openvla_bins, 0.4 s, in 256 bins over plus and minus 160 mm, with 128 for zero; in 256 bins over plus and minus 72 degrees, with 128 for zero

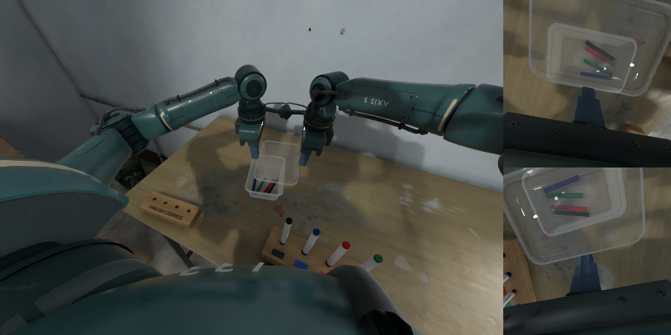R 148 -19 536, -6 69 72, 23 -69 68, 0. L 10 -40 557, 7 70 71, -22 70 -68, 0. Base. Camera 495, 0 -70 -72

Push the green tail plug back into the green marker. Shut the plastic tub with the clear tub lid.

110 121 133 128 125 125 0 109 124 130 128 125 125 0 128 128 128
